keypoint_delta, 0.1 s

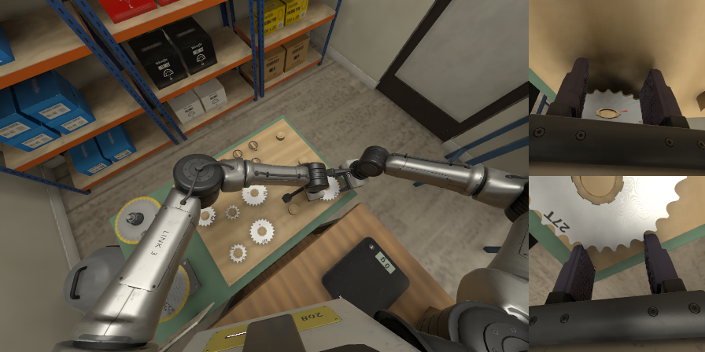R 310 666 232, -16 99 -5, -28 0 96, 54. L 179 666 195, 16 99 4, -27 0 96, 55. Base. Camera 691, 0 93 36, 100 0 0

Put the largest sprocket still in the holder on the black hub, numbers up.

R497486499497500504499500496 L503485500503500496501500504 B500500500
